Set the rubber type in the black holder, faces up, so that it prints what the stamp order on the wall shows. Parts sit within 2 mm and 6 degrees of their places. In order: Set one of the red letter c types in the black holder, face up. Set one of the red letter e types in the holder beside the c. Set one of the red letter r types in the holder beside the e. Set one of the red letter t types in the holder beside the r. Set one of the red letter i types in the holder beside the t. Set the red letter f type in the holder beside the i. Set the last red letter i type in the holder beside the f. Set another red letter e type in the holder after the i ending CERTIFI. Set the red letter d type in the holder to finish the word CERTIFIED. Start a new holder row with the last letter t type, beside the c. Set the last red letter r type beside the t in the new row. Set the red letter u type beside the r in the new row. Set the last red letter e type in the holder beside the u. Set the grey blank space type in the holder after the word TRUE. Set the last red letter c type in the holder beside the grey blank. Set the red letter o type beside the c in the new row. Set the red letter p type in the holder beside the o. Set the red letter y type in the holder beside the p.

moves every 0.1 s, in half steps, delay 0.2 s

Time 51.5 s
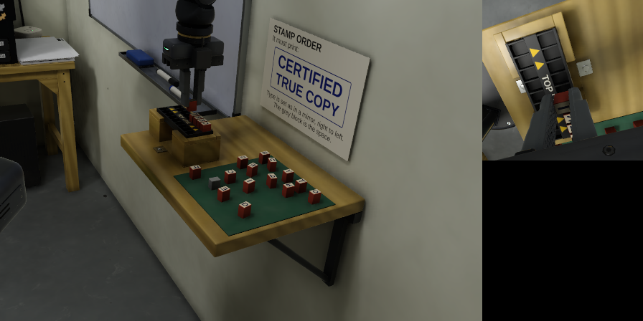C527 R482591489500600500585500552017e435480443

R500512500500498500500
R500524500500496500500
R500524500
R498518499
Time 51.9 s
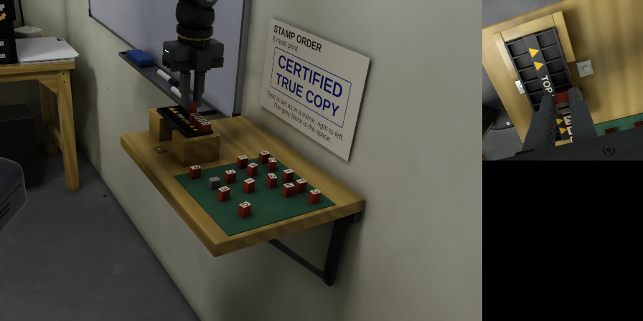C527 R482593489500600500585500553017e435481443

R498514499
R498510499
R498504499
hold
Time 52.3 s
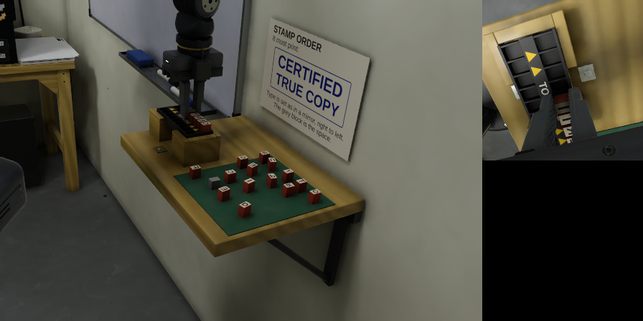C527 R482597490500600500584500554017e437483445

R501500498
hold
R500500500500500500510
R498500499501500498507
hold
R501498498500500500500
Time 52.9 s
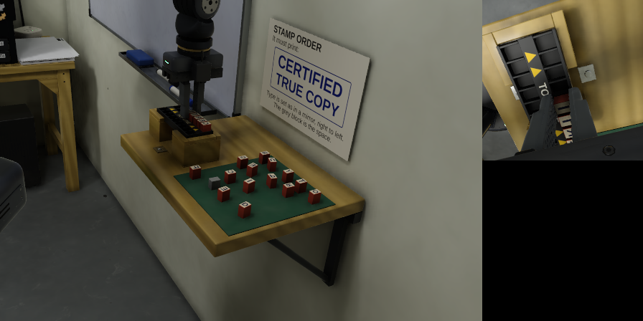C527 R482597490500600500584500554021e437483445

R501496498
R500484500
R500470496
R503458475
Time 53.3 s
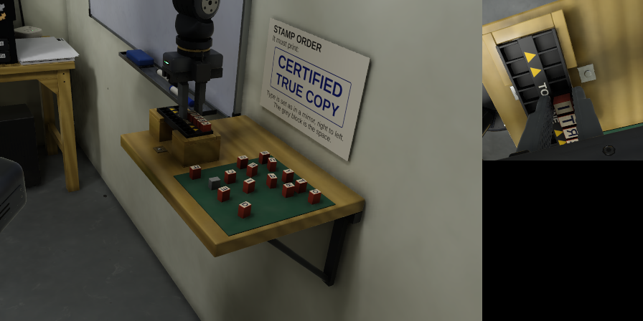C527 R482597490500600500584500554024e437483445

R506454448
R511474417
R517504396
R516530393500502500500
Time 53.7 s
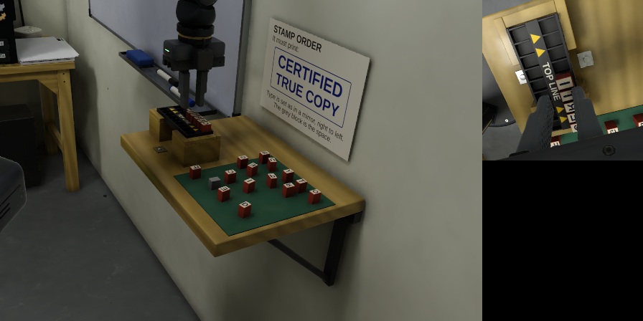C527 R483589484501600500584499554024e434478439

R512544400
R510548424
R508546449
R502538470
